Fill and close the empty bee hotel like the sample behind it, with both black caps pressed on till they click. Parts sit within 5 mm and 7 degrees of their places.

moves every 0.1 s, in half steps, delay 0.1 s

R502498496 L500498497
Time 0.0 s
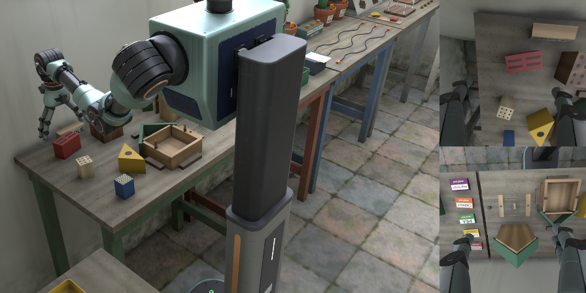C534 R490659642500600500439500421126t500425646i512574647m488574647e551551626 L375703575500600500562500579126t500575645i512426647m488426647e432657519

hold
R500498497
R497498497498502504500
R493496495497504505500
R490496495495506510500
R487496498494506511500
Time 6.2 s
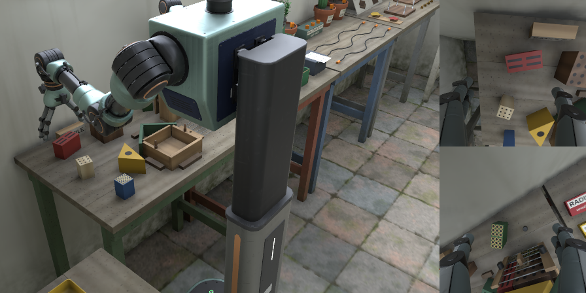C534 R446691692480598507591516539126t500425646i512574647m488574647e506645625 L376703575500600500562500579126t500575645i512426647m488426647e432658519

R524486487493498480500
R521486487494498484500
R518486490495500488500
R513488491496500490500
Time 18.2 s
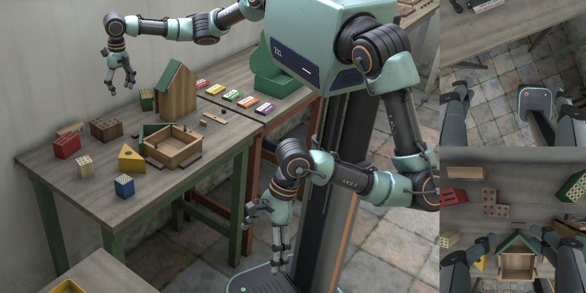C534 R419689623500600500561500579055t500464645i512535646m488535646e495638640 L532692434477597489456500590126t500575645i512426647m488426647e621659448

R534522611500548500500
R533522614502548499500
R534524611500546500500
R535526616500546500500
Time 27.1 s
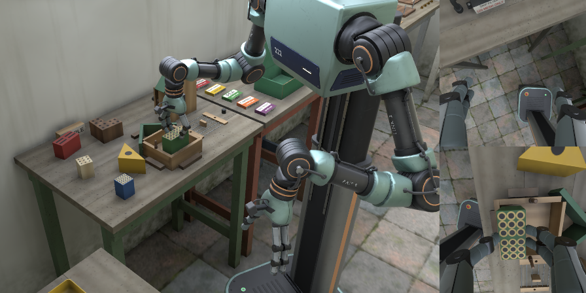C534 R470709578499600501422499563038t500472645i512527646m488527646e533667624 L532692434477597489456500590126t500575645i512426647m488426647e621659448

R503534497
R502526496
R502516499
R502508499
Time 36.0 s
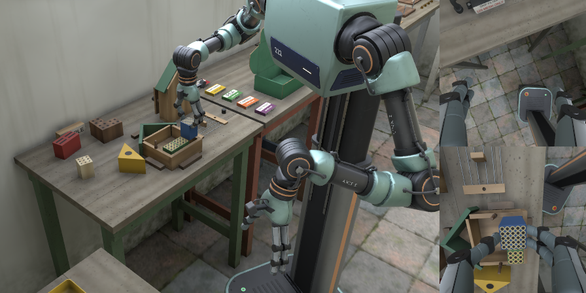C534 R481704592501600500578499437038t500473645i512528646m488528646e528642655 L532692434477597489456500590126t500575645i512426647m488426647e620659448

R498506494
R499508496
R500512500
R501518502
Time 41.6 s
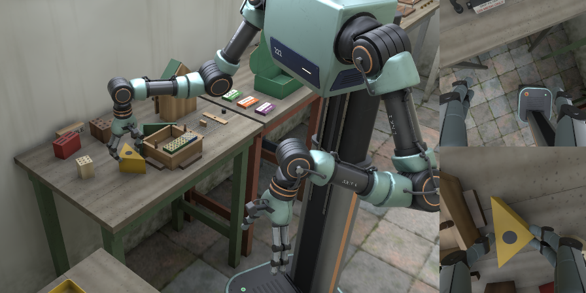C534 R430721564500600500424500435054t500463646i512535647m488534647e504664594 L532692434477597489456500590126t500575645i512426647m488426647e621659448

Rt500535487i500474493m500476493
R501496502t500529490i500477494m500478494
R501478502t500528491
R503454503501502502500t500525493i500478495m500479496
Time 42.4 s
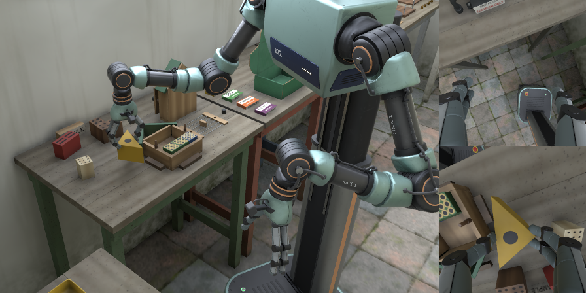C534 R431707566499600500414500449050t500466645i512534647m488533646e503664597 L532692434477597489456500590126t500575645i512426647m488426647e621659448

R523466562500572500500m500483496
R525478568500572500500i500482496
R528488571499570498500
R528492571500572497500
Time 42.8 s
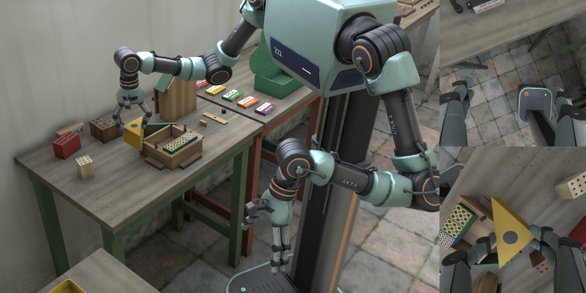C534 R435701579499600500400499497050t500466645i512534647m488533646e504662611 L532692434477597489456500590126t500575645i512426647m488426647e621659448

R526494570502572499500
R526496570500570500500
R529498573500564500500
R528498571500552500500
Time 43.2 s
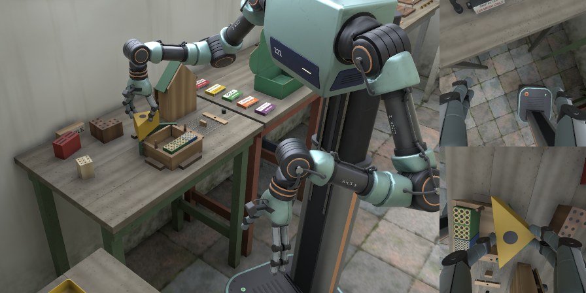C534 R440700594500600500411500546050t500466645i512534647m488533646e508655631 L532692434477597489456500590126t500575645i512426647m488426647e621659448

R524498561500532500500
R518498548500514500500
R511502525
R505506509
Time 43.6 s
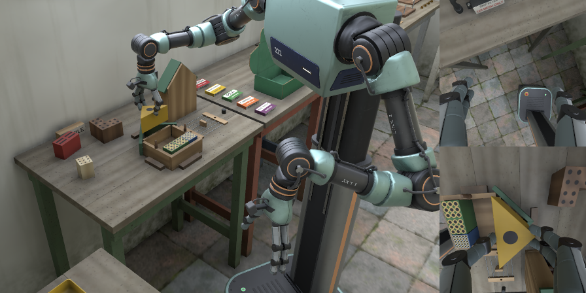C534 R445700605500600501422499563050t500466645i512534647m488533646e510642648 L532692434477597489456500590126t500575645i512426647m488426647e621659448

hold
R502502499
hold
hold
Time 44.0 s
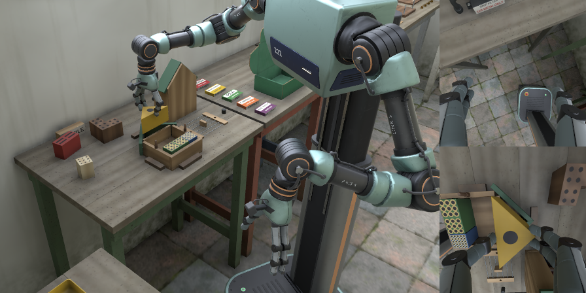C534 R445702605500600501422500563050t500466645i512534647m488533646e511641649 L532692434477597489456500590126t500575645i512426647m488426647e620659448

hold
hold
R501502502496498498500
R500506503493498495500
R498510507492498491500
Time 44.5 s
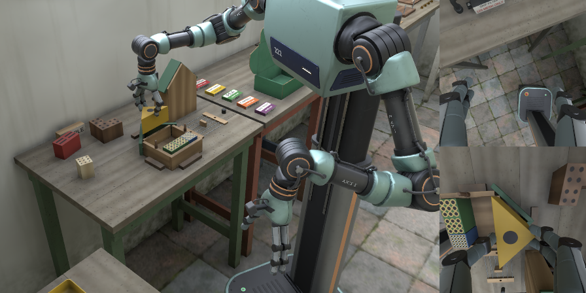C534 R445702605500600500422501562050t500466645i512534647m488533646e511641649 L532692434477597489456500590126t500575645i512426647m488426647e621659448

R495512507489498488500
R495510504492500491500
R497508503496500495500
R500506503
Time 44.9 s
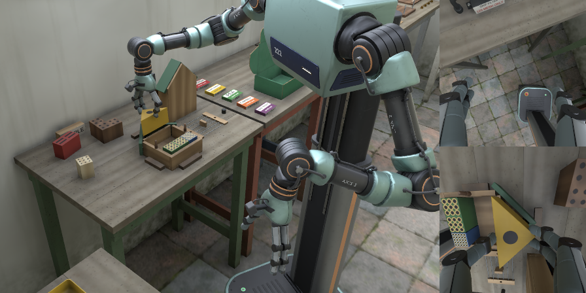C534 R444705607508599493422510562050t500466645i512534647m488533646e510642648 L532692434477597489456500590126t500575645i512426647m488426647e621659448

R500504503
R501502502501500502500
R503502500504500505500
R504502499504500507500
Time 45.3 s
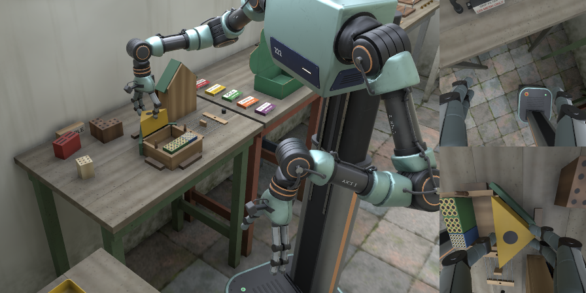C534 R443706607508599493422511561050t500466645i512534647m488533646e509643647 L532692434477597489456500590126t500575645i512426647m488426647e621659448

R506502498505500509500
R507504496508500509500
R509510495508500509500
R507516496505500506500
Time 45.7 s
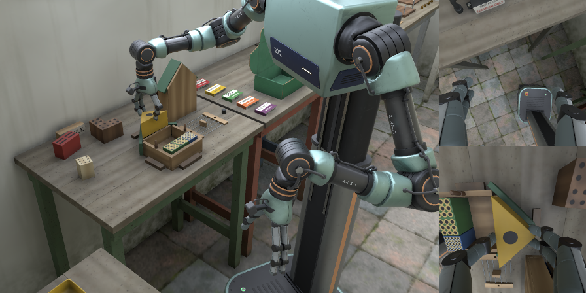C534 R444707606503600497421504562050t500466645i512534647m488533646e512644647 L532692434477597489456500590126t500575645i512426647m488426647e621659448

R506522498504500505500
R504530499
R504532499
R503528500
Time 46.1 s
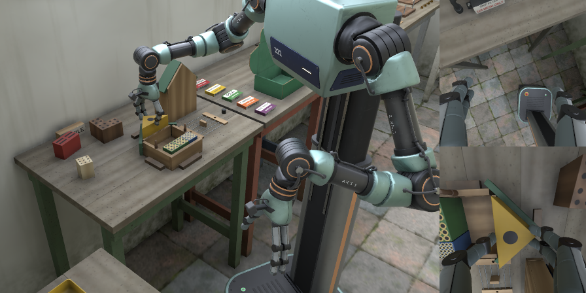C534 R444712606499600500421499562050t500466645i512534647m488533646e514648644 L532692434477597489456500590126t500575645i512426647m488426647e621659448

R503522500
R503512500
R503506500
hold
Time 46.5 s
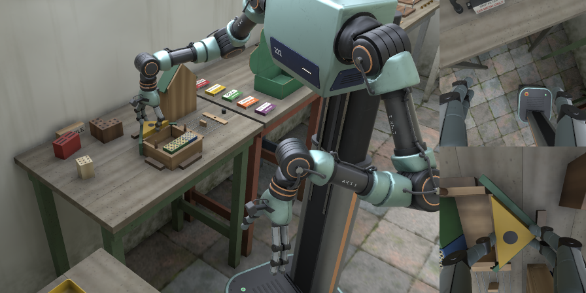C534 R445717606499600500421499562050t500466645i512534647m488533646e516651642 L532692434477597489456500590126t500575645i512426647m488426647e621659448

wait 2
Rt500511498i500491498m500491498
R501496502t500499500i500499500m500499500
Rt500499500i500501500m500501500
R503492500t500498500i500503500m500503500
R503474500t500497500i500504500m500504500
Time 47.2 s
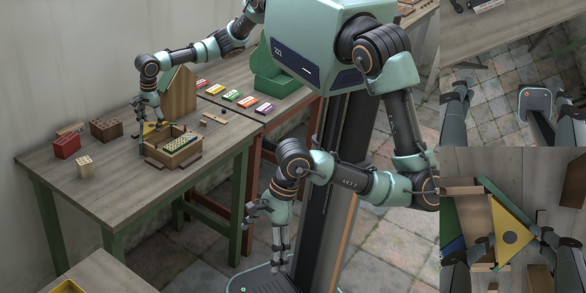C534 R445718606499600500421499562053t500464645i512535647m488534647e516651642 L532692434477597489456500590126t500575645i512426647m488426647e621659448

R503454500500500497500t500501500i500501500m500501500
R503446500t500501500i500498500m500499500
R501450502i500498500m500499500
R501468502
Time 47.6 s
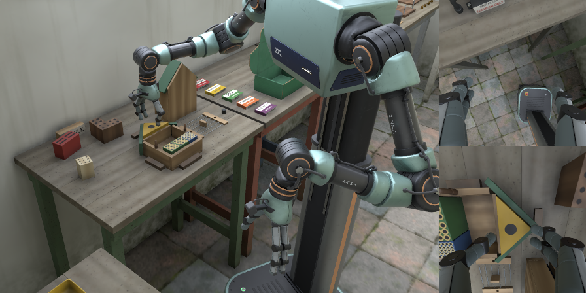C534 R445710606500600500421500562056t500463645i512537647m488536647e514647645 L532692434477597489456500590126t500575645i512426647m488426647e621659448

hold
hold
hold
B504498500
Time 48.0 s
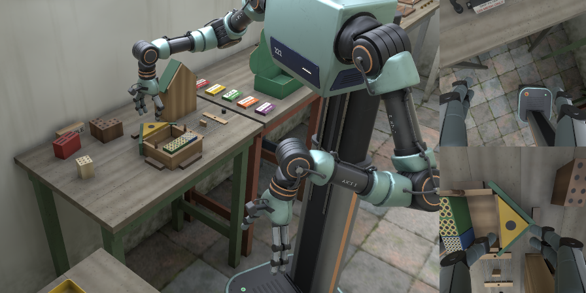C534 R445706606500600500421500562055t500464645i512536647m488536647e512644647 L532692434477597489456500590126t500575645i512426647m488426647e621659448

B514490500
B526481500
B536474500
B538473500
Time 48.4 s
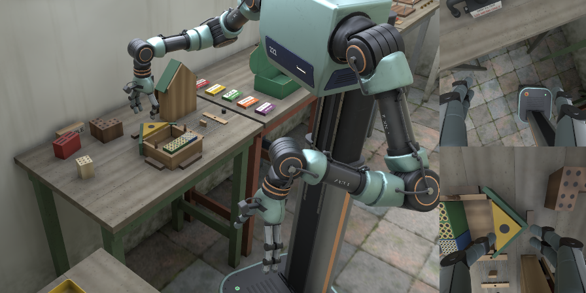C534 R438705607499600500421499562055t500464645i512536647m488536647e506644648 L525692435477597489456499590126t500575645i512426647m488426647e614659449

B534476500
B520485500
hold
hold
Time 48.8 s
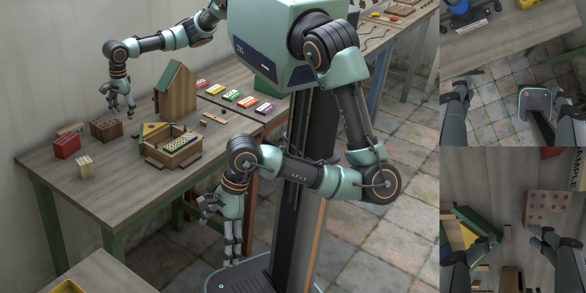C534 R419708610502600500421501562055t500464645i512536647m488536647e490644651 L506693438478597489456501590126t500575645i512426647m488426647e598659452

hold
hold
hold
hold
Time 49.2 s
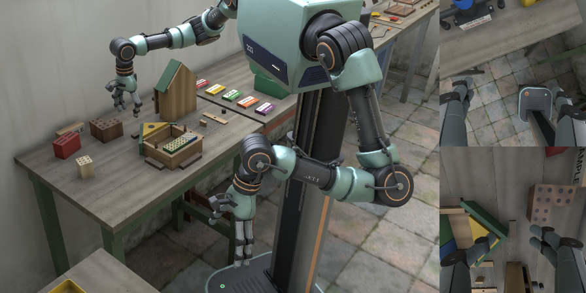C534 R424706609500600500421499562055t500464645i512536647m488536647e491644651 L512692437477597489456500590126t500575645i512426647m488426647e599659452

hold
hold
hold
hold
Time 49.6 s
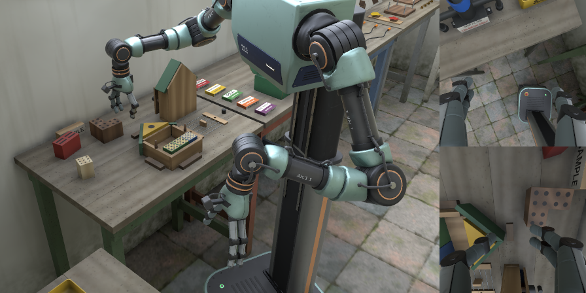C534 R422707610501600500421500562055t500464645i512536647m488536647e490644651 L509692438478597489456500590126t500575645i512426647m488426647e598659452

R494496481500496500500
R480496462500490500500
R469494440498476501500
R467490425500460500500
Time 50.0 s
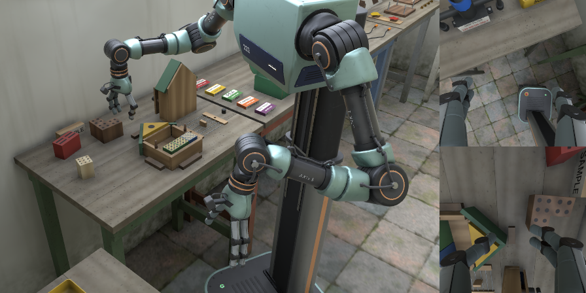C534 R420706605500600500418500558055t500464645i512536647m488536647e489648646 L510692438477597489456500590126t500575645i512426647m488426647e598659452

R466488418500446500500
R467488417501438502500
R467490420501436502500
R466490421498436501500
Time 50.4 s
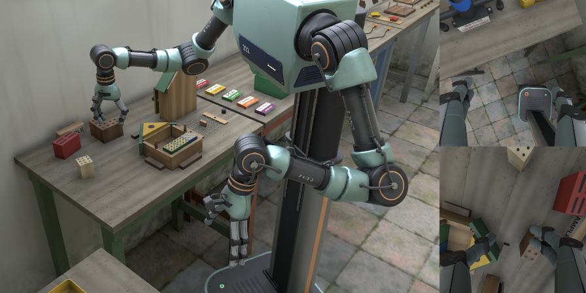C534 R412704588500600500402500522055t500464645i512536647m488536647e483659624 L510692437477597489456500590126t500575645i512426647m488426647e598659452

R463490418498434501500
R464492420500434500500
R464494420500434500500
R464498420498436501500
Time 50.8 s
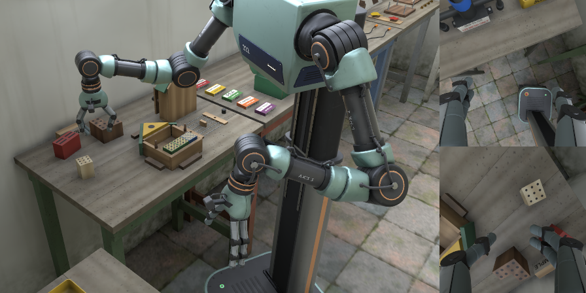C534 R404703571501600500403501475055t500464645i512536647m488536647e477661604 L510692437477597489456500590126t500575645i512426647m488426647e598659452

R466508421500448503500
R469520428501462502500
R479530452500480500500
R490534477498492501500
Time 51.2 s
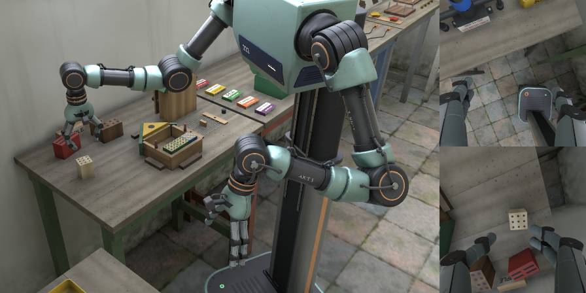C534 R397706555501600501417501444055t500464645i512536647m488536647e471657586 L510692437477597489456500590126t500575645i512426647m488426647e599659452

R499524496
hold
hold
R501498502
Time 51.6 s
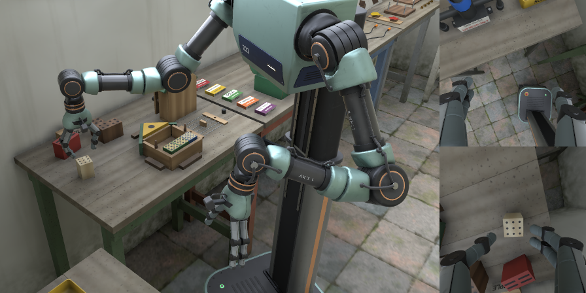C534 R396710553500600500418500443055t500464645i512536647m488536647e470656584 L510692437477597489456500590126t500575645i512426647m488426647e599659452

hold
hold
R501512502
R500524503
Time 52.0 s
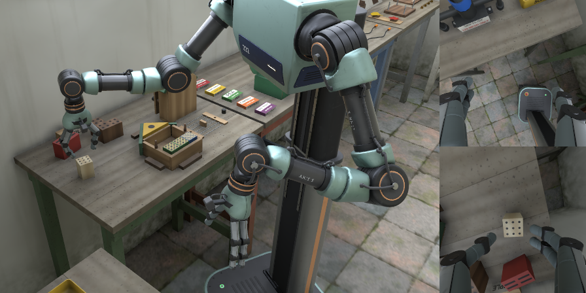C534 R396710553500600500418500443055t500464645i512536647m488536647e470656584 L510692437477597489456500590126t500575645i512426647m488426647e599659452

R500534503
R501536502
R501532502
R501524502t500504500i500496500m500496500
